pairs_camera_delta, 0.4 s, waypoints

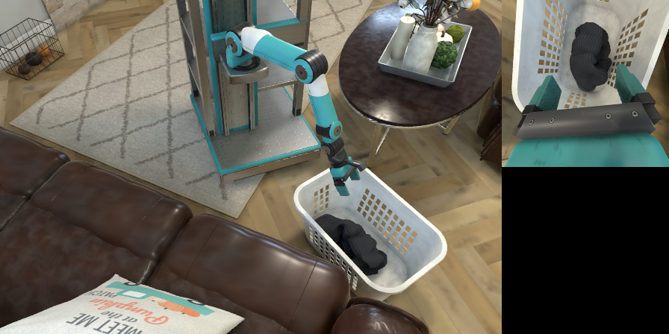R 388 70 1564, 44 82 38, -57 58 -59, 92. Camera 1627, -2 -65 -76

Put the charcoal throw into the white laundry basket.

position x=-7 y=-25 z=-19 rotation rx=+0.5 ry=-0.5 rz=+0.4
